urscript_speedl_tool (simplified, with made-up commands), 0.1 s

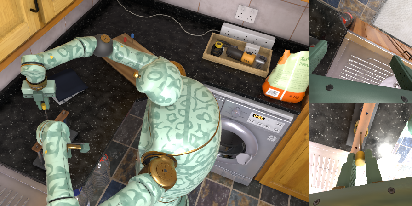R -347 942 790, 0 100 1, 99 0 14, 16. L -227 960 526, 0 100 0, -13 0 -99, 110. Base. Camera 1256, 7 75 66, 100 -9 0

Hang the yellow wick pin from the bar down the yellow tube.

right: speedl(in_tool([-0.001, 0.006, 0.029, 0.00, 0.00, 0.00]), a=5)
right: rq_move(255)
left: speedl(in_tool([0.000, 0.000, 0.000, 0.00, 0.00, 0.00]), a=5)
left: rq_move(0)
set_base([0.000, 0.000, 0.00])
